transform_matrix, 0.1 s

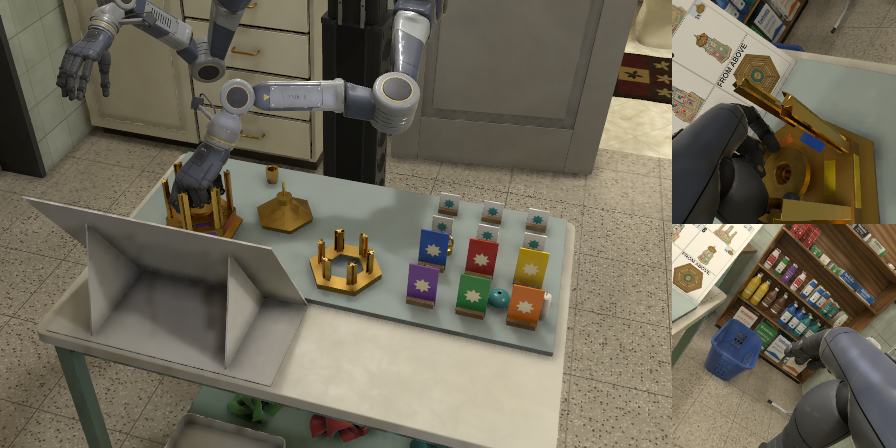R 421 -431 1004, 42 5 -90, 90 9 43, 96, tips 15 -12 123, 21 106 124, 4 106 125, -13 107 122, -28 104 102. L 585 -85 901, 2 5 -100, -91 42 1, 27, tips 16 -19 107, 16 -76 108, 6 -45 63, -10 -43 56, -22 -42 51. Base. Camera 1598 583 1813, -73 -27 -63, -35 94 1
right matrix: -0.100 0.900 0.425 0.421 0.995 0.089 0.045 -0.431 0.003 0.427 -0.904 1.004; gripper: 0.096; thumb: 0.015 -0.012 0.123; index: 0.021 0.106 0.124; middle: 0.004 0.106 0.125; ring: -0.013 0.107 0.122; little: -0.028 0.104 0.102
left matrix: -0.417 -0.909 0.016 0.585 -0.907 0.417 0.054 -0.085 -0.056 0.008 -0.998 0.901; gripper: 0.027; thumb: 0.016 -0.019 0.107; index: 0.016 -0.076 0.108; middle: 0.006 -0.045 0.063; ring: -0.010 -0.043 0.056; little: -0.022 -0.042 0.051
base: 0.000 0.000 0.000

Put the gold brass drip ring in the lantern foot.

left matrix: -0.418 -0.908 0.016 0.585 -0.907 0.418 0.055 -0.085 -0.056 0.008 -0.998 0.898; gripper: 0.012; thumb: 0.015 -0.029 0.103; index: 0.018 -0.063 0.104; middle: 0.006 -0.045 0.062; ring: -0.011 -0.043 0.056
